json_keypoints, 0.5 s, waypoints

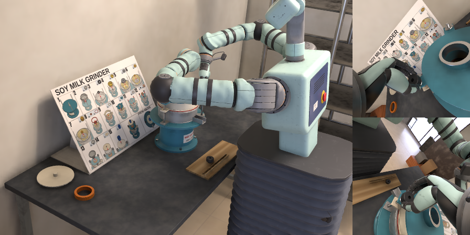R 428 -56 266, 0 -1 -100, -34 94 0, 23, tips 14 21 104, 20 57 105, 6 57 105. L 520 102 265, -2 0 -100, -98 -17 2, 23, tips 14 -22 104, 20 -56 105, 5 -57 106. Base. Camera -315 1410 978, 45 -76 -46, -85 -53 5
{"right": {"points": [428.3, -54.9, 385.5, 435.1, -76.0, 265.6, 420.5, -35.1, 265.4], "thumb": [13.6, 20.8, 104.3], "index": [20.1, 56.5, 105.1], "middle": [5.5, 57.0, 105.1]}, "left": {"points": [522.0, 101.5, 385.4, 499.0, 98.1, 265.8, 541.1, 105.5, 265.1], "thumb": [13.5, -21.6, 104.5], "index": [20.3, -56.4, 105.5], "middle": [4.6, -57.4, 105.6]}, "base": [0.0, 0.0, 0.000]}

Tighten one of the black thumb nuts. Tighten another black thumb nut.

{"right": {"points": [429.0, -53.7, 385.8, 420.2, -65.6, 265.9, 438.0, -43.6, 265.8], "thumb": [13.0, 36.8, 100.3], "index": [19.0, 50.7, 103.6], "middle": [4.5, 50.0, 103.1]}, "left": {"points": [519.1, 101.9, 386.1, 509.5, 112.9, 266.1, 527.8, 92.0, 266.0], "thumb": [13.9, -37.4, 100.2], "index": [19.1, -48.1, 103.2], "middle": [4.6, -47.6, 101.8]}, "base": [0.1, 0.2, 0.000]}
